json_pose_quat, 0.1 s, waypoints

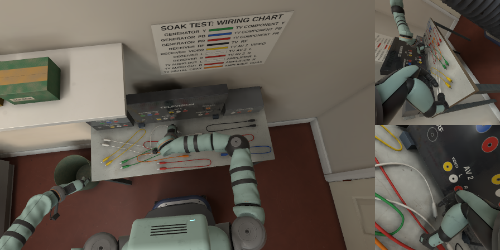R 520 -30 27, -6 -26 -96, 100 -2 -5, 45, tips 12 -1 102, 12 78 102, 5 36 62. L 343 397 123, 39 12 -91, -30 95 0, 9, tips 15 -24 91, 15 -55 91, 5 -36 62. Base. Camera 224 -50 1218, 28 -4 -96, -12 -99 0
{"right": {"position": [0.520, -0.030, 0.027], "rotation": [0.074, 0.706, 0.695, -0.114], "gripper": 0.045, "thumb": [0.012, -0.001, 0.102], "index": [0.012, 0.078, 0.102], "middle": [0.005, 0.036, 0.062]}, "left": {"position": [0.343, 0.397, 0.123], "rotation": [0.205, -0.148, 0.967, 0.030], "gripper": 0.009, "thumb": [0.015, -0.024, 0.091], "index": [0.015, -0.055, 0.091], "middle": [0.005, -0.036, 0.062]}, "base": [0.000, 0.000, 0.000]}

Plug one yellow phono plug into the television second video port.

{"right": {"position": [0.523, -0.031, 0.031], "rotation": [0.076, 0.722, 0.677, -0.122], "gripper": 0.029, "thumb": [0.013, 0.012, 0.091], "index": [0.013, 0.067, 0.091], "middle": [0.005, 0.036, 0.061]}, "left": {"position": [0.343, 0.398, 0.123], "rotation": [0.203, -0.155, 0.966, 0.030], "index": [0.014, -0.055, 0.091], "middle": [0.005, -0.037, 0.063]}, "base": [0.001, -0.001, 0.000]}
